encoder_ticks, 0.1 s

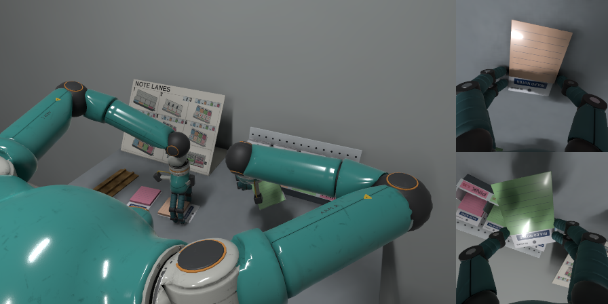R joints 92 67 -74 132 48 -82 -28, 503 -155 155, 69 1 -73, -36 87 -33, 69, tips 0 -45 145, 12 42 146, -12 41 146. L joints 105 46 -99 104 95 -65 -88, 431 75 16, -1 0 -100, 97 23 -1, 82, tips 0 50 145, 12 -49 147, -12 -49 146. Torso joints 465. Base. Camera -161 -363 690, 76 36 -54, 43 -90 -1
3097,2809,1206,3548,2598,1119,1724,69,0,-45,145,12,42,146,-12,41,146,3246,2568,919,3236,3125,1304,1042,82,0,50,145,12,-49,147,-12,-49,146,465,0,0,2048

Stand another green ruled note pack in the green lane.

3023,2866,1224,3528,2397,1200,1864,55,0,-33,144,12,32,145,-12,31,145,3249,2570,920,3239,3124,1304,1044,82,0,50,145,12,-48,147,-12,-50,146,464,0,0,2048
